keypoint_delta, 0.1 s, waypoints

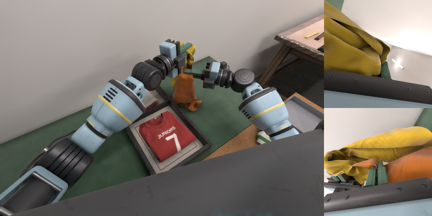R 103 394 493, -93 10 36, 18 97 19, 3. L 95 290 504, 67 -2 74, -14 -99 9, 3. Base. Head -15 52. Camera 1398, 0 79 61, 100 0 0

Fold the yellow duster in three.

R500503500501504502499496498 L501500499499502501499493501 B500500500
